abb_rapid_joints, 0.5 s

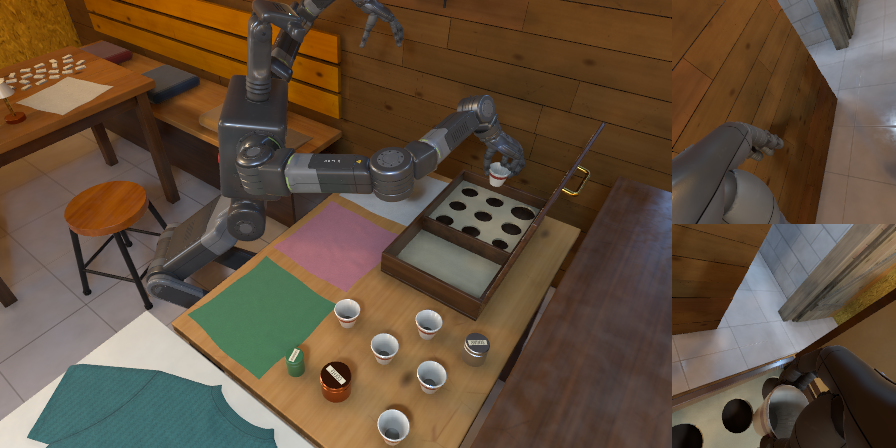R joints 106 22 -86 64 -114 74 -130, 704 -130 151, 0 0 -100, 100 -9 0, 42, tips 15 16 124, 24 71 125, 6 73 125, -10 42 58, -21 41 52. L joints 149 67 -92 108 98 -98 42, 420 321 350, 0 0 -100, -100 0 0, 96, tips 15 12 123, 21 -106 124, 4 -106 125, -13 -107 122, -28 -104 102. Torso joints 188. Base. Camera 210 -1150 899, 2 75 -67, 100 -5 -2
T_ROB_R: MoveAbsJ [106.2,21.6,-86.2,63.9,-114.4,74.0,-130.0], vmax, fine, tool0;
T_ROB_R: g_MoveTo 41.6;
T_ROB_R: Set_thumb [14.9,15.6,124.3];
T_ROB_R: Set_index [23.7,71.3,125.0];
T_ROB_R: Set_middle [5.9,73.1,125.1];
T_ROB_R: Set_ring [-10.0,42.2,57.5];
T_ROB_R: Set_little [-21.4,41.1,52.2];
T_ROB_L: MoveAbsJ [148.5,67.3,-91.9,108.3,97.7,-97.7,41.5], vmax, fine, tool0;
T_ROB_L: g_MoveTo 96.0;
T_ROB_L: Set_thumb [15.0,12.0,123.1];
T_ROB_L: Set_index [21.1,-105.7,124.2];
T_ROB_L: Set_middle [4.0,-106.2,125.3];
T_ROB_L: Set_ring [-12.5,-106.9,121.5];
T_ROB_L: Set_little [-28.1,-104.4,102.2];
Set_torso [187.7];
Set_base [0.0,0.0,0.0];

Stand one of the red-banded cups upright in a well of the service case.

T_ROB_R: MoveAbsJ [102.2,18.7,-87.8,59.8,-116.9,69.0,-129.1], vmax, fine, tool0;
T_ROB_R: g_MoveTo 27.0;
T_ROB_R: Set_thumb [15.4,23.5,123.5];
T_ROB_R: Set_index [23.4,69.9,125.0];
T_ROB_R: Set_middle [5.8,68.1,124.3];
T_ROB_R: Set_ring [-10.1,42.4,57.2];
T_ROB_R: Set_little [-20.9,40.6,52.5];
T_ROB_L: MoveAbsJ [148.6,67.3,-91.9,108.3,97.7,-97.7,41.6], vmax, fine, tool0;
Set_base [-0.2,0.0,0.0];
